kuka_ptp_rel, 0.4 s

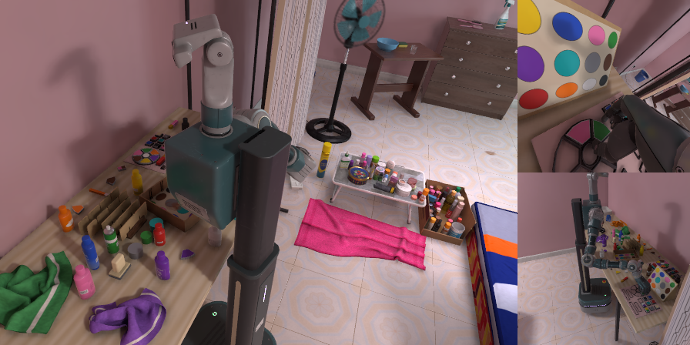R joints -21 42 32 97 28 -63 32, 370 -580 26, 0 1 -100, 69 -72 0, 24, tips 15 20 124, 15 74 126, 6 44 73, -10 41 64, -21 38 58. Torso joints 701. Base. Camera -438 600 988, 40 -68 -61, -82 -56 9

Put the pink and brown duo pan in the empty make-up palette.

PTP_REL {A1 -0.31, A2 0.29, A3 0.62, A4 0.71, A5 0.42, A6 -0.76, A7 -0.01}
GRIP(23.4)
SET_ring({ring_x 0.0, ring_y -0.1, ring_z 1.2})
SET_little({little_x -0.4, little_y 0.2, little_z 1.3})
